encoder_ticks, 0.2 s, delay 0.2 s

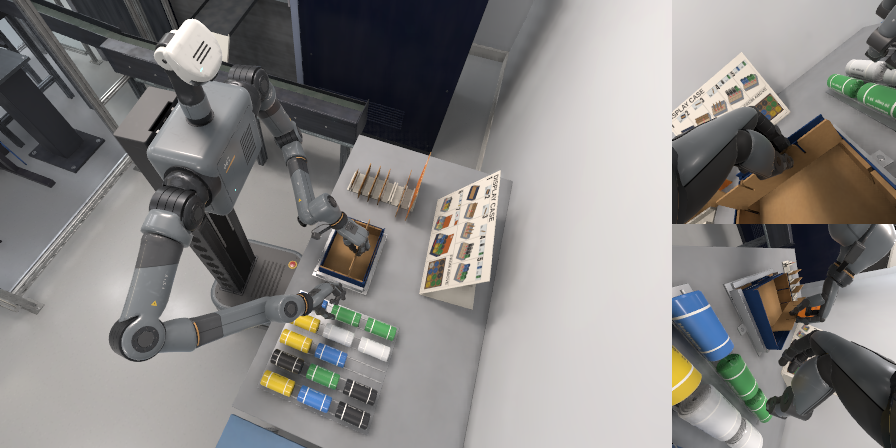R joints 3 83 -52 120 -4 -4 5, 468 -240 137, 65 -8 -76, 12 99 -1, 50, tips 17 14 124, 27 80 125, 6 80 125, -13 41 67. L joints 11 19 -57 104 -19 -65 62, 488 -21 104, 16 -6 -99, -98 13 -16, 0, tips 16 -40 123, 24 -54 125, 6 -54 124, -14 -42 56. Torso joints 805. Base. Camera 535 -560 1275, -11 47 -88, 97 26 2
2086,2989,1461,3416,2008,1997,2103,50,17,14,124,27,80,125,6,80,125,-13,41,67,2170,2266,1398,3229,1827,1307,2758,0,16,-40,123,24,-54,125,6,-54,124,-14,-42,56,805,0,0,2048

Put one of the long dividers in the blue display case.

2086,2989,1461,3416,2008,1998,2103,50,17,13,124,27,80,125,6,80,125,-13,41,67,2170,2265,1395,3223,1825,1307,2756,0,22,-72,107,22,-34,115,6,-41,117,-13,-43,56,805,0,0,2048
